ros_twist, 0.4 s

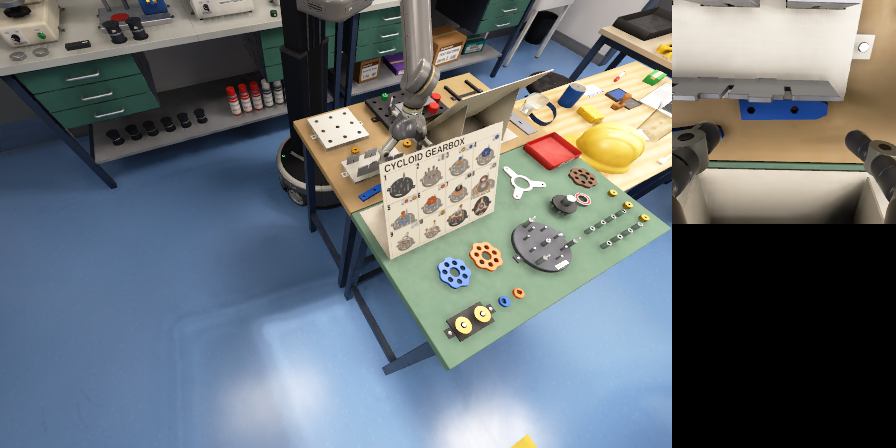R 634 -370 893, 7 -4 -100, 48 88 0, 111, tips 0 -68 176, 30 125 157, 0 66 178, -30 124 157. Base. Camera 852 -1098 1588, -29 45 -84, 81 59 4

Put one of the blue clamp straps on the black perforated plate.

twist: {linear: {x: 0.000, y: -0.003, z: -0.028}, angular: {x: 0.01, y: 0.01, z: 0.10}}
gripper: {position: 0.111}
thumb: {thumb_x: 0.000, thumb_y: 0.000, thumb_z: 0.000}
index: {index_x: 0.000, index_y: -0.005, index_z: 0.003}
middle: {middle_x: 0.000, middle_y: 0.000, middle_z: 0.000}
ring: {ring_x: 0.000, ring_y: 0.000, ring_z: 0.000}
cmd_vel: {linear: {x: 0.000, y: 0.000}, angular: {z: 0.000}}
